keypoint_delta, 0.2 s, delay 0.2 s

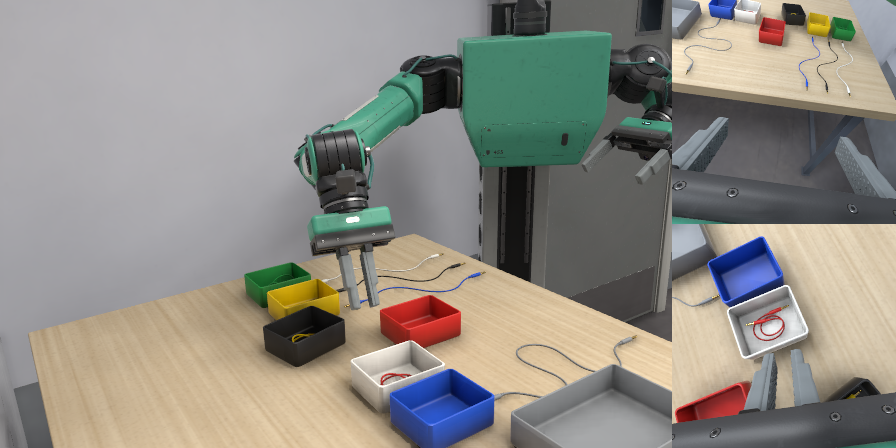R 17 363 783, 13 85 -51, -97 0 -26, 15. L 502 296 1145, -75 54 -38, -46 0 89, 110. Camera 467, -2 31 95, 100 6 0

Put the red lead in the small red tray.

R507508486500500500500499499 L500500500500500500500500500
